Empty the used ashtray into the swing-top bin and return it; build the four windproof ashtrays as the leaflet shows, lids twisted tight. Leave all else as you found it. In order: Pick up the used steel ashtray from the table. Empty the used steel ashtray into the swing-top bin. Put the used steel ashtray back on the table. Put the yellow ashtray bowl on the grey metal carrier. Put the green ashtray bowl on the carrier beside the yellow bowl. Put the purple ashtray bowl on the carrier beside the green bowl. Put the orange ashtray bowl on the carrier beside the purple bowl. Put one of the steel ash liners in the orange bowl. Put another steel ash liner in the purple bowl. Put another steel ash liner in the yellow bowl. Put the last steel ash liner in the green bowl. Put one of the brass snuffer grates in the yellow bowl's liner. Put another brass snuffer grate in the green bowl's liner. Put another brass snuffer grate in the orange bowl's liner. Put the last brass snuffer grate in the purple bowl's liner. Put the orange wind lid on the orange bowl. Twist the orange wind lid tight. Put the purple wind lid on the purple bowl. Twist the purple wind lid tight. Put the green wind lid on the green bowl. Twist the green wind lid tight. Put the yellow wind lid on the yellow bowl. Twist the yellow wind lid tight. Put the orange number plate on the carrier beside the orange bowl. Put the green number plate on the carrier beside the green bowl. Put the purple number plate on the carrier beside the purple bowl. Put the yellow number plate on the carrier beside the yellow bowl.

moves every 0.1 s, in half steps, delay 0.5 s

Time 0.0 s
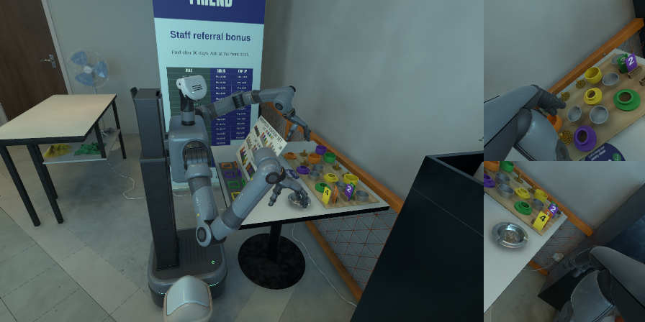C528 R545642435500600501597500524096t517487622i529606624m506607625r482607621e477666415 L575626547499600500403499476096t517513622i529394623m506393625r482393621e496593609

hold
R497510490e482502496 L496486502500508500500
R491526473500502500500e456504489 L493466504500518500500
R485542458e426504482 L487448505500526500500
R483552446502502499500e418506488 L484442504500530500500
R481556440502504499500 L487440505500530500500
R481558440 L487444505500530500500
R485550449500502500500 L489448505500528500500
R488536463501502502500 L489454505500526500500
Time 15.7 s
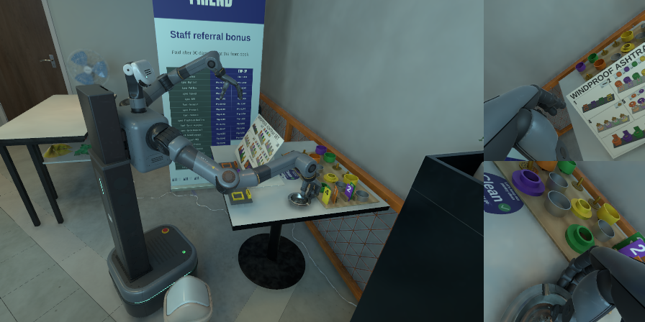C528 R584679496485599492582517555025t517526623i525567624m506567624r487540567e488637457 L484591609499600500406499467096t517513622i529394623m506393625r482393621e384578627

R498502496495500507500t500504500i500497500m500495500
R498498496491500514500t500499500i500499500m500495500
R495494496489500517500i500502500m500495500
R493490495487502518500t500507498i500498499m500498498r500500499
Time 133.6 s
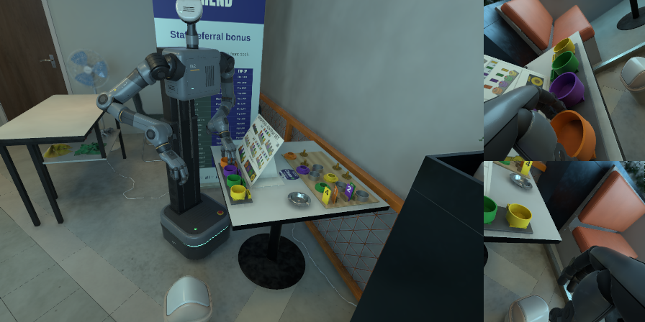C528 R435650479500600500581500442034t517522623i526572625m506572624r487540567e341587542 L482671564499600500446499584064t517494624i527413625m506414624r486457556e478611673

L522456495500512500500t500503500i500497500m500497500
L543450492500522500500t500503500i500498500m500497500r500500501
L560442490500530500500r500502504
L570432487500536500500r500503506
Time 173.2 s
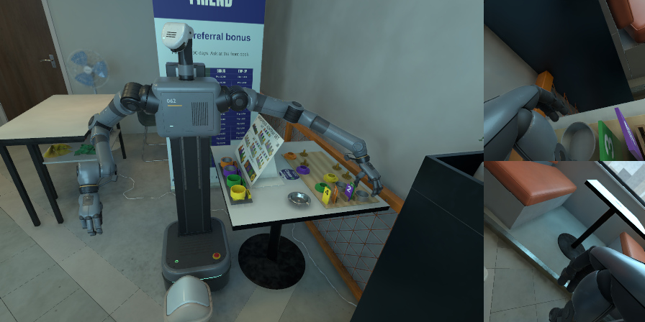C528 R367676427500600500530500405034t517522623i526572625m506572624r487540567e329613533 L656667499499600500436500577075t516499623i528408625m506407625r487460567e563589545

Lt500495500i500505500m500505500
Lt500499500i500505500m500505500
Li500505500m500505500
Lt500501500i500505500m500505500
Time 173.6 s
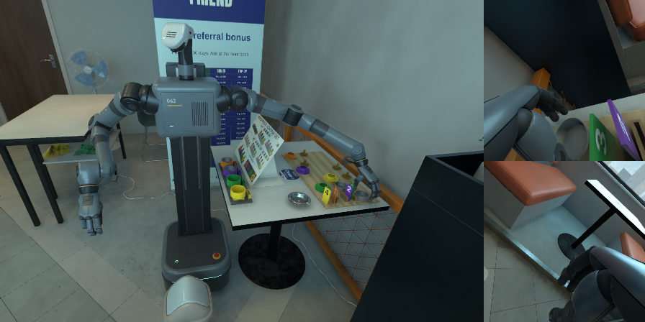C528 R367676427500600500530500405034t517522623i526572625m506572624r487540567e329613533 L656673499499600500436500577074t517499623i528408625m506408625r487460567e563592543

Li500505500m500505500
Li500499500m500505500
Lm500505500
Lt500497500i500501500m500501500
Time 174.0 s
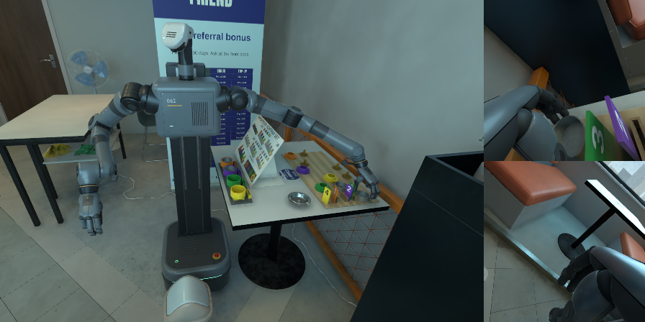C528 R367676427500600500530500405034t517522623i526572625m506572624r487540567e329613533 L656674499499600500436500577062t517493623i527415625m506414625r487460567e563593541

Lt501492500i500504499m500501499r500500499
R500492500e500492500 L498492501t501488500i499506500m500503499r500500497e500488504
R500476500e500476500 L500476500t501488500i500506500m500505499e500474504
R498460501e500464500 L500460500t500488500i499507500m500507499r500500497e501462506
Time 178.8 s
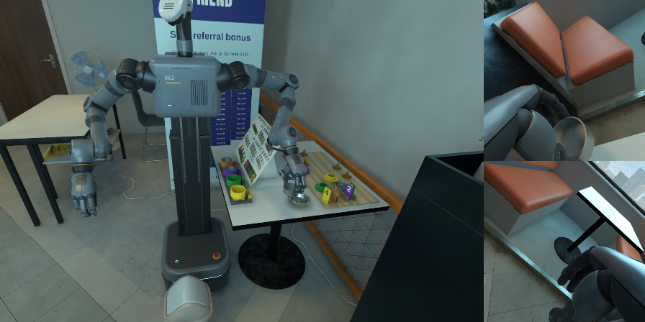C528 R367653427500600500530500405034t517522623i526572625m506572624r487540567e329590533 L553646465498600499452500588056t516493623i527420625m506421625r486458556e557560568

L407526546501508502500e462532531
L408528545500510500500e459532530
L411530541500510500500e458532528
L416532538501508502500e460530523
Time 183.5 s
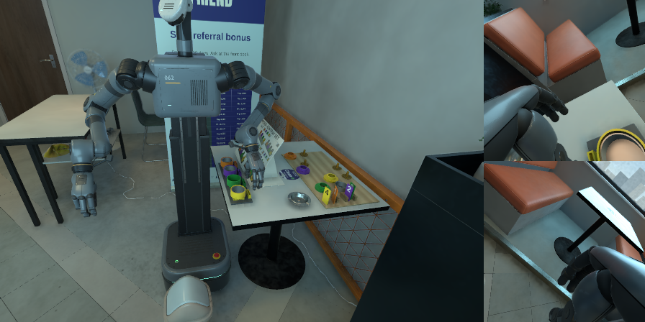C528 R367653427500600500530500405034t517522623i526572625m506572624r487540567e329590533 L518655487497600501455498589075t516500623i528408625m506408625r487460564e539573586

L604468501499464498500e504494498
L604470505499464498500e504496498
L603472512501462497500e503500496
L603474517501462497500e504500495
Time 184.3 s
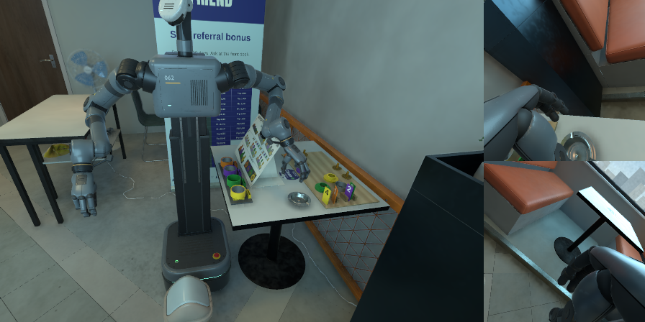C528 R367653427500600500530500405034t517522623i526572625m506572624r487540567e329590533 L560642483497600499419498558075t516499623i528407625m506408625r487460566e544566585

L598502546501472497500e504504494
L595510550501476497500e504504494
L592520552501480497500
L588530554501482497500
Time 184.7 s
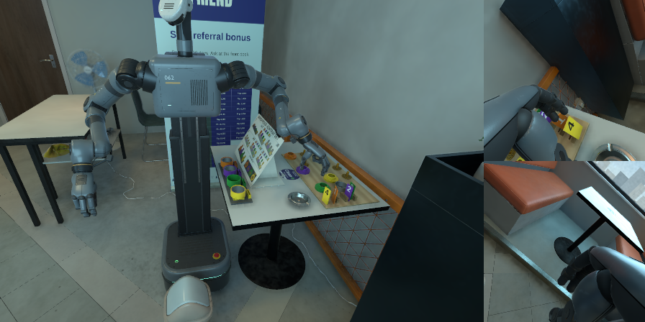C528 R367653427500600500530500405034t517522623i526572625m506572624r487540567e329590533 L582637488499600499406499534075t516499623i528407625m506408625r487460566e544567584

L585540556502486499500
L580550556500490500500e508514485
L572560553499492498500e508518480
L563568549
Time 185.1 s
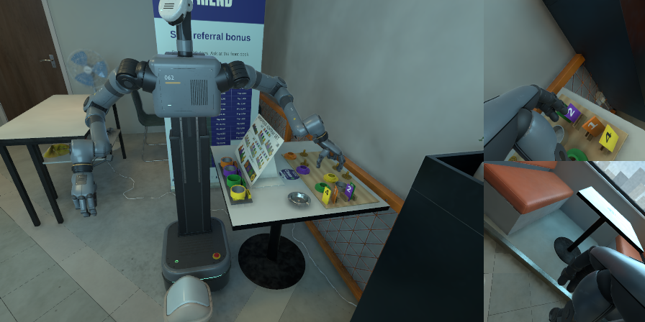C528 R367653427500600500530500405034t517522623i526572625m506572624r487540567e329590533 L606638499499600499401499511075t516499623i528407625m506408625r487460566e545567583

L550570537501498497500
L536570526
L519560515
L508548507
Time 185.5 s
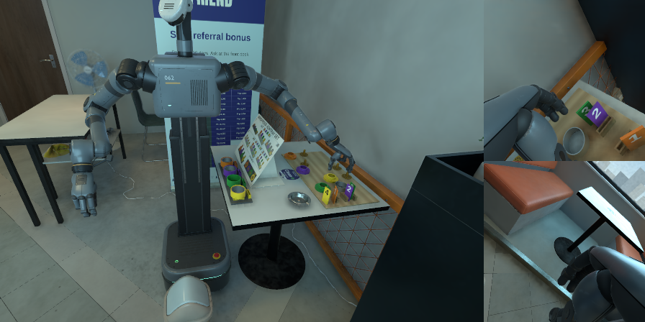C528 R367653427500600500530500405034t517522623i526572625m506572624r487540567e329590533 L625647511499600500400499501075t516499623i528407625m506408625r487460566e546570580

L502526504
L500508500
hold
hold
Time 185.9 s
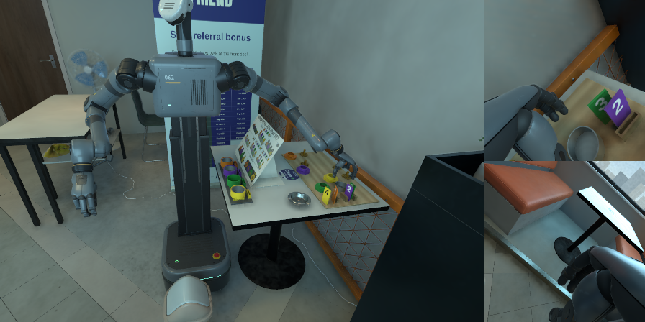C528 R367653427500600500530500405034t517522623i526572625m506572624r487540567e329589533 L635662519499600500400499499075t516499623i528407625m506408625r487460566e547577574

L500512496
L499524494500502500500
L499528494
L498526496t500496500i500502500m500503500
L500518500t500494500i500504500m500505500
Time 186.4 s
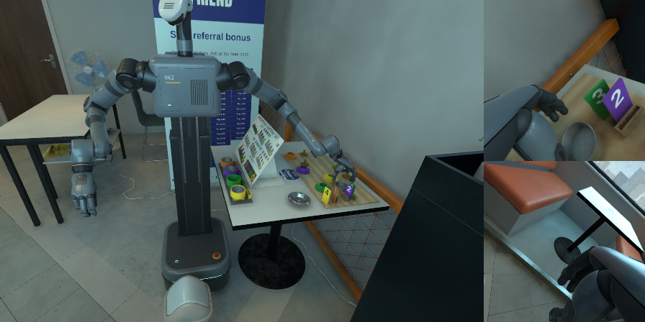C528 R367653427500600500530500405034t517522623i526572625m506572624r487540567e329589533 L635667519500600500400500500075t516499623i528407625m506408625r487460566e547581571

L500510500t500494500m500505500
Lt500494500i500504500m500505500
Lt500494500i500504500m500505500
Li500504500m500505500
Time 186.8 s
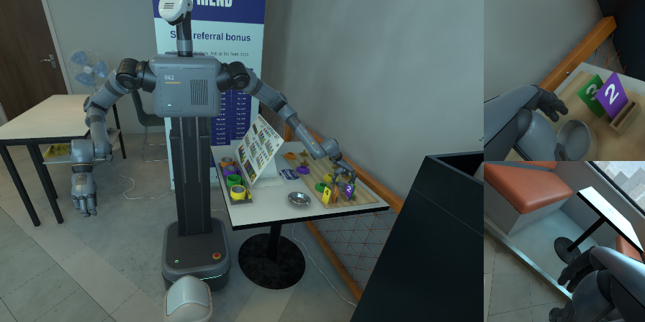C528 R367653427500600500530500405034t517522623i526572625m506572624r487540567e329589533 L635670518500600500400500501075t516499623i528407625m506408625r487460566e546584569

Lt500495500i500504500m500505500
Lt500501500i500504500m500500499
Li500499500m500499500
Lt500495500i500501500m500502500
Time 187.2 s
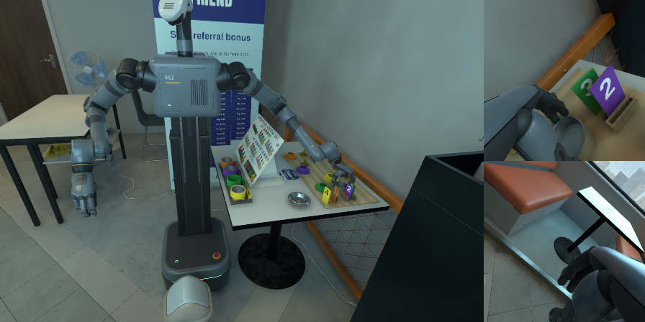C528 R367653427500600500530500405034t517522623i526572625m506572624r487540567e329589533 L635674518500600500400500501066t517494623i527411625m506412625r487460566e546586567

Lt501490500i500502500m500505500r500500498
L500498500t501488500i500505500m500506499r500500497
L501488502m500506499
L500474500i500506500m500507499r500500497
L496456500t500490499r500500497e507468523
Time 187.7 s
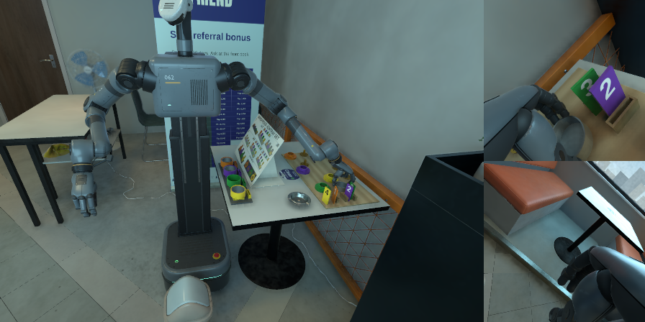C528 R367653427500600500530500405034t517522623i526572625m506572624r487540567e329589533 L635674518500600500400500501060t516492623i527415625m506415624r487460566e546586567

L492440502502498499500e507458530
L483424502r500500497e502450539
L473412500500496500500e496446545
L457410495498494501500
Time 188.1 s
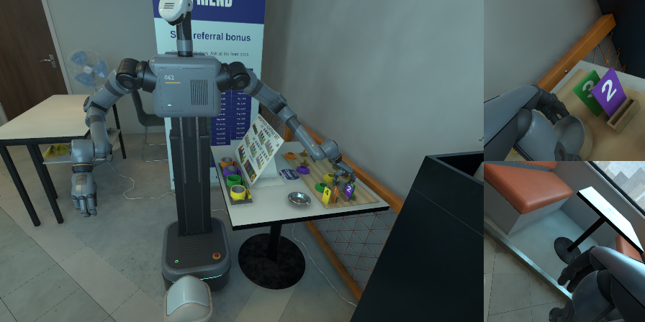C528 R367653427500600500530500405034t517522623i526572625m506572624r487540567e329589533 L635672518500600500400500501057t517489624i527415625m506416625r487460564e546585568

L444412488m500506499r500499498
L432424477501496502500
L424440465e481492523
L416458455r500499499e477516516
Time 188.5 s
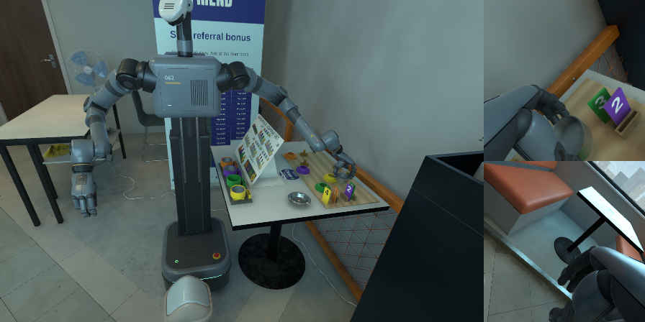C528 R367653427500600500530500405034t517522623i526572625m506572624r487540567e329590533 L633658518501600501400501499057t516490623i527416625m506417625r487460560e547577575

L412472451501502502500
L410486447501506502500
L409500445500508500500
L407510446500510500500e503510492
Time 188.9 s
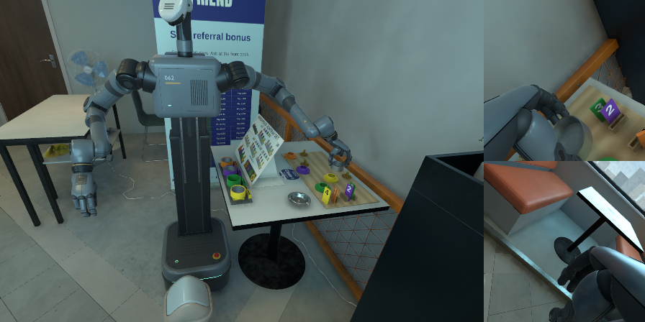C528 R367653427500600500530500405034t517522623i526572625m506572624r487540567e329590533 L622642516501600500400501496057t516490623i527416625m506417625r487459558e544568584

L408516448499514503500e508504489
L409520450499516503500e509508486
L408524453500518500500e508514485
L407526458500522500500e508512485
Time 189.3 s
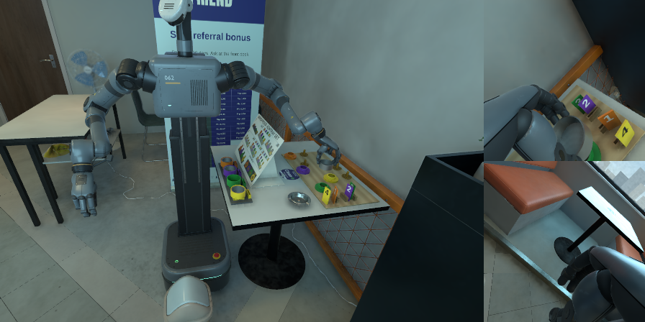C528 R367653427500600500530500405034t517522623i526572625m506572624r487540567e329590533 L603635505500600501400500498057t516490623i527416625m506417625r487458557e540571586

L405530463499524503500e506514486
L403530469499526503500e503514487
L402530476501528502500e503512489
L401532483501532502500e501510493
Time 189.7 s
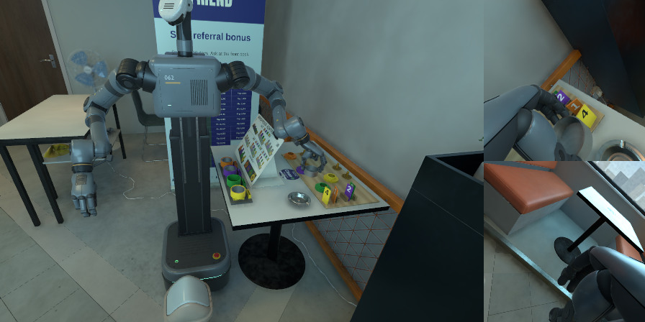C528 R367653427500600500530500405034t517522623i526572625m506572624r487540567e329590533 L581639493500600500400500509057t516490623i527416625m506417625r487458557e541573584

L401530490498534501500e499506498
L403526500498534501500e497500504
L406524510499536503500e496494506
L411522519501536502500e497490511
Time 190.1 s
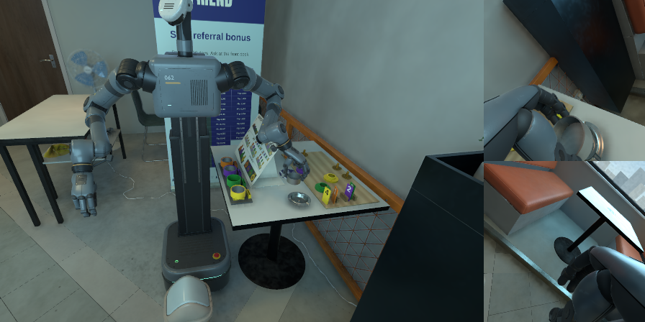C528 R367653427500600500530500405034t517522623i526572625m506572624r487540567e329590533 L562644486500600500403500524057t516490623i527416625m506417625r487458557e543576581

L414518526501536502500e496486513
L419514535501536502500e497478517
L420512541501536502500e509468509
L423508546501536502500e513462507
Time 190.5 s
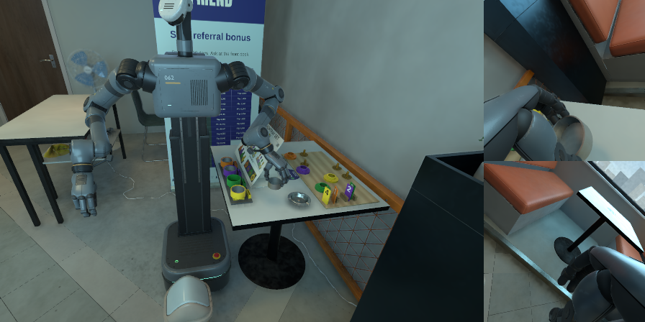C528 R367653427500600500530500405034t517522623i526572625m506572624r487540567e329590533 L541651484501600500412500547057t516490623i527416625m506417625r487458557e543578580

L425506552499536503500e507462510
L430506561499534503500e503460514
L433506566501534502500e502462513
L441508564501532502500e502466508
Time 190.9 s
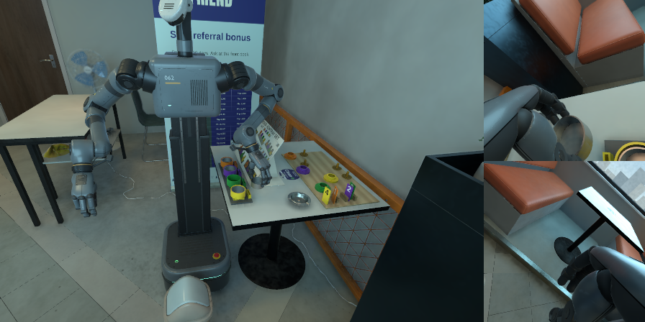C528 R367653427500600500530500405034t517522623i526572625m506572624r487540567e329590533 L520655491500600501430499572057t516490623i527416625m506417625r487458557e542575582

L452512556500526500500e508478498
L466518544500520500500e508490494
L479524529501512502500
L489518514501506502500
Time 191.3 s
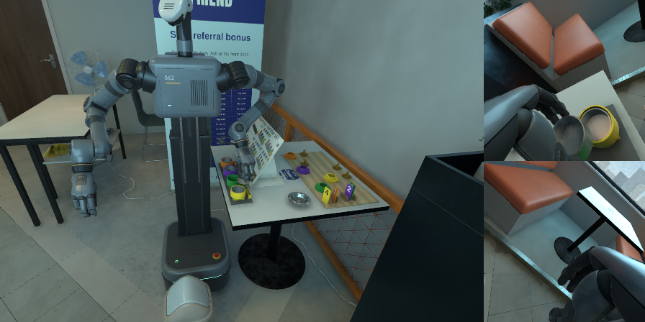C528 R367653427500600500530500405034t517522623i526572625m506572624r487540567e329590533 L504656503500600501452499588057t516490623i527416625m506417625r487458557e543567585

L497506504
hold
hold
hold
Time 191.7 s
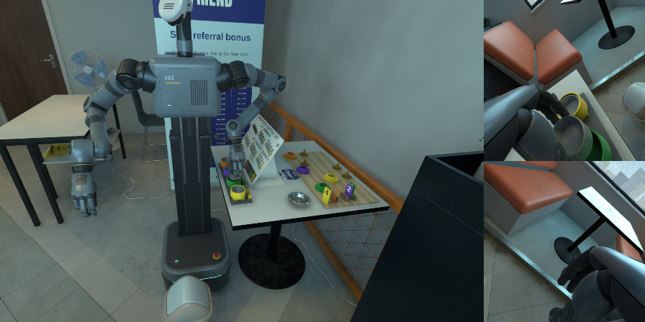C528 R367653427500600500530500405034t517522623i526572625m506572624r487540567e329590533 L494659514500600501469499595057t516490623i527416625m506417625r487458557e544562585

hold
L501500502e509496495
L502500504499500503500e513494486
L502504504e515496486
L501508502e507506487
L500510500e503510492
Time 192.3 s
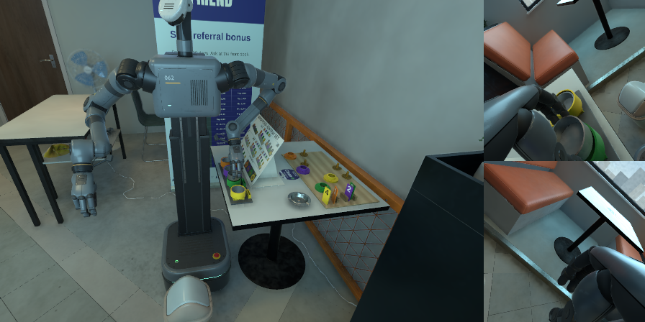C528 R367653427500600500530500405034t517522623i526572625m506572624r487540567e329590533 L493661515499600501470499595057t516490623i527416625m506417625r487458557e544563585

L500510500
L500510500
L500508500
L500508500
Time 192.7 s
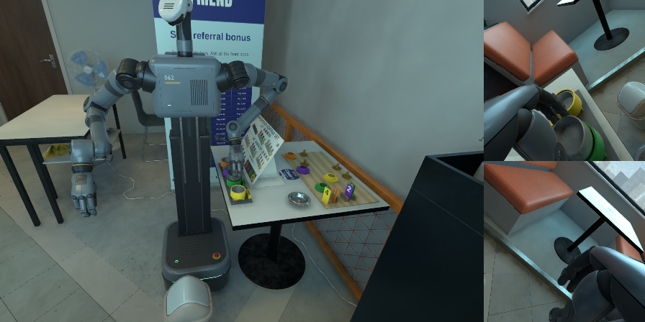C528 R367653427500600500530500405034t517522623i526572625m506572624r487540567e329590533 L494661516498600501470499595057t516490623i527416625m506417625r487458557e546562583

L500510500
L502510499
L502508499
L500504500
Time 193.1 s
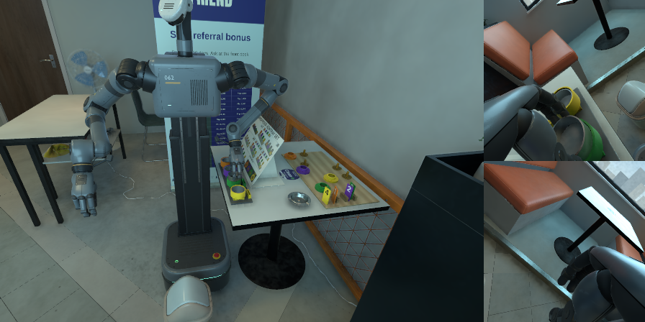C528 R367653427500600500530500405034t517522623i526572625m506572624r487540567e329590533 L494663516498600501470499595057t516490623i527416625m506417625r487458557e546564583

hold
hold
Lt501492500i500504500m500504500r500499499
Lt500497500i500501500m500502500r500500499
